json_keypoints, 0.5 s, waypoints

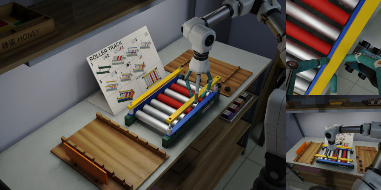R 417 -51 957, 0 0 -100, -100 1 0, 37, tips 0 -16 201, 25 15 200, -25 15 200. Base. Camera -110 938 1815, 51 -61 -61, -77 -64 -1
{"arm": {"points": [417.2, -51.4, 1077.0, 445.5, -51.4, 957.0, 388.8, -51.1, 957.0], "thumb": [0.0, -15.9, 201.5], "index": [25.0, 15.1, 199.8], "middle": [-24.9, 14.9, 199.9]}, "base": [0.0, 0.0, 0.000]}

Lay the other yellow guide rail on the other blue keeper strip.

{"arm": {"points": [418.1, -50.1, 1069.0, 439.4, -50.4, 949.1, 397.8, -50.5, 948.9], "thumb": [0.0, -8.4, 199.5], "index": [22.4, 10.4, 198.8], "middle": [-22.2, 10.2, 199.0]}, "base": [0.1, -0.1, 0.000]}
